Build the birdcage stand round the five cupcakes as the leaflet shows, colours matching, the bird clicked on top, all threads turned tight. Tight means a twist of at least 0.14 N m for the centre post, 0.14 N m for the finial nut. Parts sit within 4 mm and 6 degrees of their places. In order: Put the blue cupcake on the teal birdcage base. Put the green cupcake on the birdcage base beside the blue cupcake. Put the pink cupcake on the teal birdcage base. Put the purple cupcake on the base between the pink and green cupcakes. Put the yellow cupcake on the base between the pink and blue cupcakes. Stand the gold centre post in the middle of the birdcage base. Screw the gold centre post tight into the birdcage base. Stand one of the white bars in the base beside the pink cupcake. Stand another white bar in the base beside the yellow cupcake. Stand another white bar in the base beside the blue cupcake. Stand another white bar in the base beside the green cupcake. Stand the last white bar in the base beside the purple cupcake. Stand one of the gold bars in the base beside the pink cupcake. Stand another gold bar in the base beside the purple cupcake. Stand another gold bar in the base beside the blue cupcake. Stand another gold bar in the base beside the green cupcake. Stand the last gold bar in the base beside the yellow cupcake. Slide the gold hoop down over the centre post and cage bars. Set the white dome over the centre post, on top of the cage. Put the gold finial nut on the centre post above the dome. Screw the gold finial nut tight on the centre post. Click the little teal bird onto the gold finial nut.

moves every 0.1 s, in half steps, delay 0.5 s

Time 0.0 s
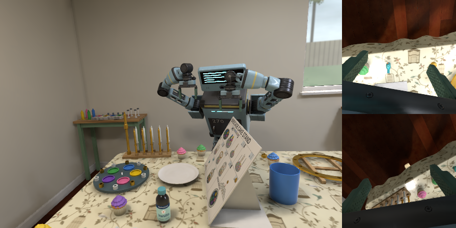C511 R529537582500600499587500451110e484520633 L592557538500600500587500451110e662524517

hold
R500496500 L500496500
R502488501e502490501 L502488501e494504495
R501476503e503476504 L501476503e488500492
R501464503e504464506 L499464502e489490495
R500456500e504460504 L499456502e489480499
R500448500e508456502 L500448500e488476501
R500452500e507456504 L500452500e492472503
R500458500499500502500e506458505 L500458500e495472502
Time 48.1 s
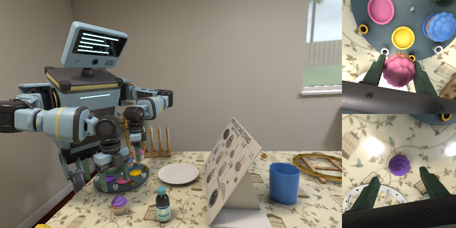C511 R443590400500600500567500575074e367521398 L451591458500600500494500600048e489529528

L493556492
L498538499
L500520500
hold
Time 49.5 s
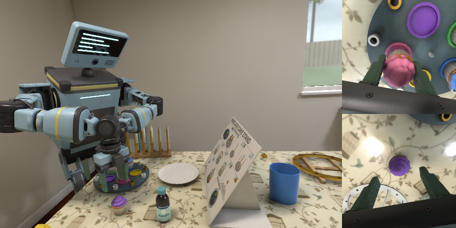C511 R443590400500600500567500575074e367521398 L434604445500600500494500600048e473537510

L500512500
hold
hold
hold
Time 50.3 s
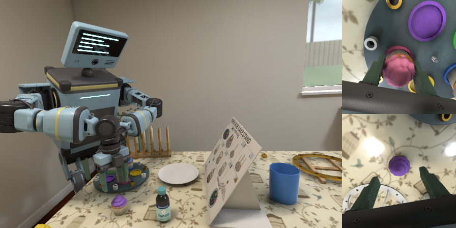C511 R443590400500600500567500575074e367521398 L434609445500600500494500600048e472540510

hold
hold
R500514500 L500476500
R499526502502500501500 L502448501502498501500e510468498
R499532502 L504422502e514454498
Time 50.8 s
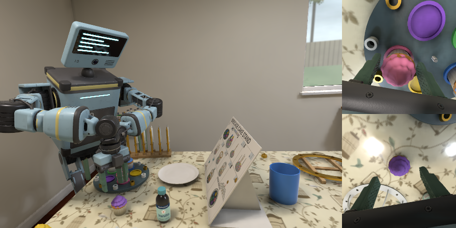C511 R443590400500600500567500575074e367521398 L434609445500600499495501600065e472540510

R500526500 L506408505e518448505
R500518500 L515404523
L529408544
L544428565
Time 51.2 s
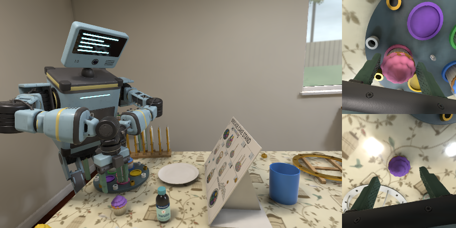C511 R443593400500600500567500575074e367523398 L434603445499600500494500600065e473536510

L551444577
L555458586e558474585
L557466587e551476589
L559470591502500501500e547482598
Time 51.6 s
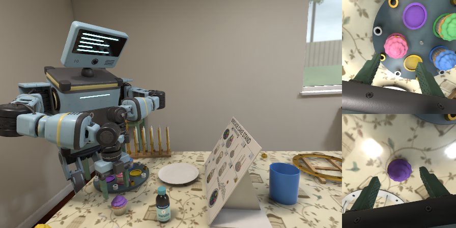C511 R443597400500600501567500575074e368525399 L437586448500600500494500600065e477528512

L559470591e541486601
L559470591e533486604
L559472588502500501500e524484604
L558470585
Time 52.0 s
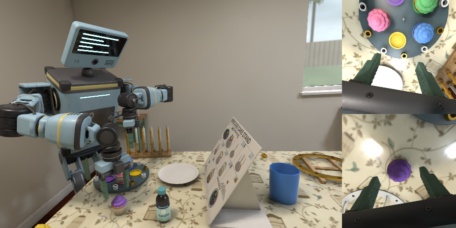C511 R443597400500600501567500575074e368525399 L448574465500600499494501600065e489522527

L553474581
L543480566
L532484548
L517492524
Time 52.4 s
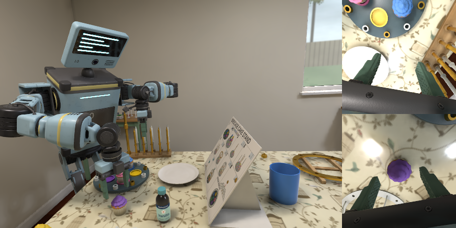C511 R443597400500600501567500575074e368525399 L461568484500600499494501600065e498518549

R500500500
L500500500
hold
R500502500500500500497
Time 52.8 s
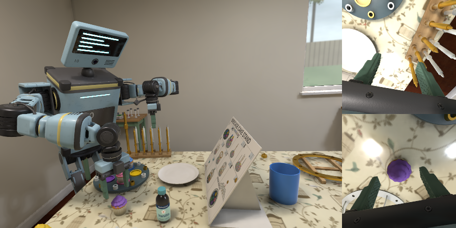C511 R443597400500600501567500575074e368525399 L471563500500600500494500600065e500516570

R504520496
R506542492498500499497
R506560492
R505566494500500500497
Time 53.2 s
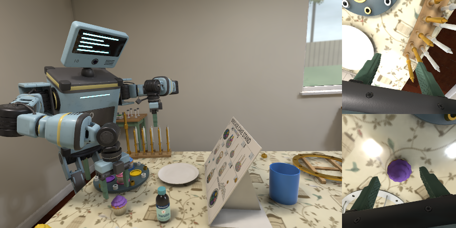C511 R443597400500600501567500575074e368525399 L473562502500600500494500600065e500515573

R502558496
R501542498498500499497
R500522500499500497500
R500508500500500500497
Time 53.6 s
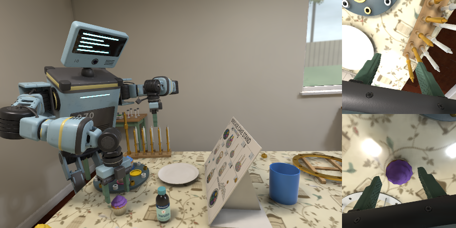C511 R444603399500600500567500575068e369527400 L473562502500600500494500600065e500515573

hold
R500500500500500500500
R498500499500500500497
hold
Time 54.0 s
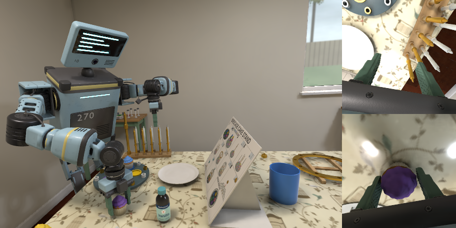C511 R445614398500600500566500575062e371533402 L473562502500600500494500600065e500515573

R500498500500500500497
hold
hold
R500500500
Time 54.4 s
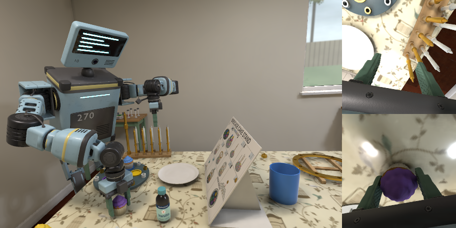C511 R445614398500600500567500575056e371534402 L473562502500600500494500600065e500515573

R500500500500500500497
R500500500500500500496
hold
hold
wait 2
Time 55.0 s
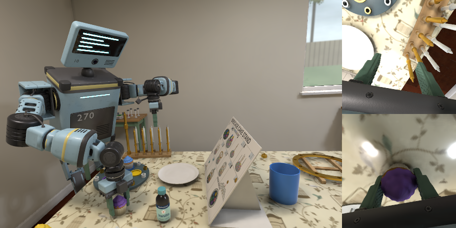C511 R445614398500600500566500575053e371534402 L472562502500600500494500600065e500515573

R502500501
hold
R502502501500500500497
R500502500500500500496
R500502500500500500509
R500502500500500500497
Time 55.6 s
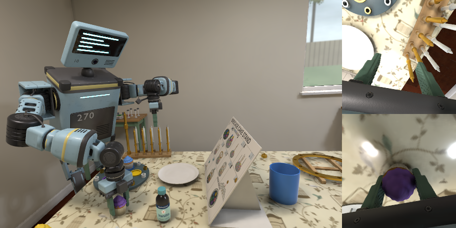C511 R445614398500600500566500575050e371534402 L472562502500600500494500600065e500515573

hold
hold
hold
hold
R498478499
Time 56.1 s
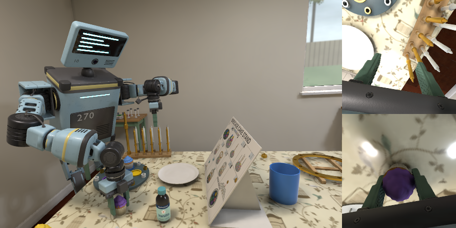C511 R445614398500600500566500575048e371534403 L472562502500600500494500600065e500515573

R496456504
R487440521
R477442542
R468452555e470464480
R463464564
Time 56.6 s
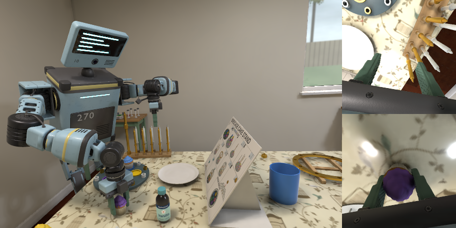C511 R445614398500600500567500575046e371534403 L472562502500600500494500600065e500515573

R460472570
R460472570500500500500
R459474571
R460474570
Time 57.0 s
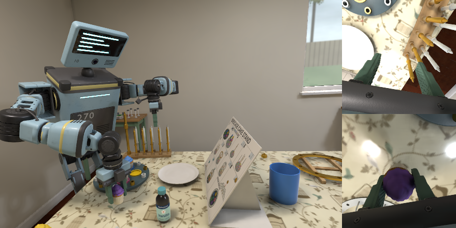C511 R442603403500600500567500575046e367528399 L472562502500600500494500600065e500515573

R460474570
R460476570
R461480572
R459488571e506490501
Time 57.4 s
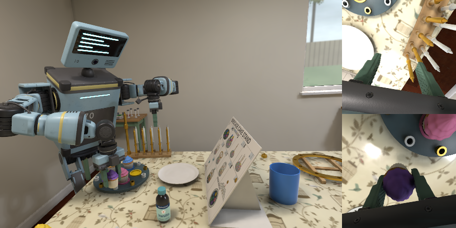C511 R434597417500600499567500575046e361523396 L472562502500600500494500600065e500516573

R461508568
R467528562
R476548544
R486558524
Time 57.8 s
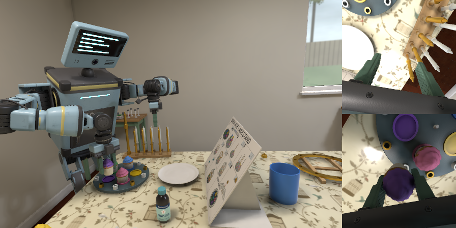C511 R425591432501600500567500575046e359521395 L472562502500600500494500600065e500516573

R495552509
R499536502
R500518500
hold
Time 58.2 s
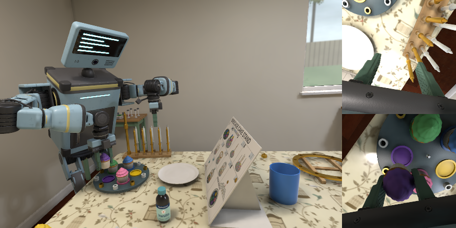C511 R417594448500600500567500575046e362524396 L472562502500600500494500600065e500516573

hold
hold
R504500500
R507500499
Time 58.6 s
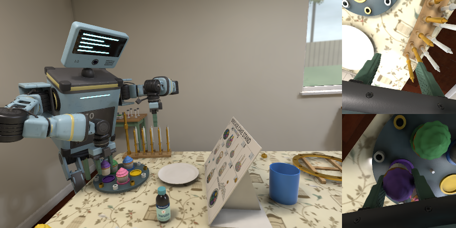C511 R415603450500600500567500575046e363528397 L472562502500600500494500600065e500516573

R508500497
R506500496
R508500497
R508500497
R505502498
